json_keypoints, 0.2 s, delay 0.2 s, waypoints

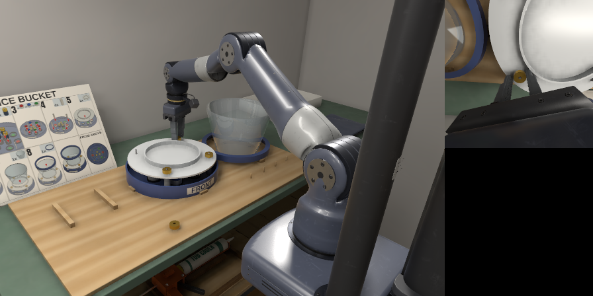R 695 -73 102, -1 0 -100, -36 93 0, 32. Base. Camera -206 607 583, 64 -64 -42, -69 -72 4
{"arm": {"points": [695.6, -72.9, 222.3, 704.0, -97.3, 102.3, 685.2, -49.2, 102.3]}, "base": [0.0, 0.0, 0.000]}

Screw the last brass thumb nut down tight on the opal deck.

{"arm": {"points": [604.2, -23.5, 248.6, 631.4, -37.7, 128.3, 575.1, -8.0, 128.9]}, "base": [-0.7, 0.0, 0.000]}
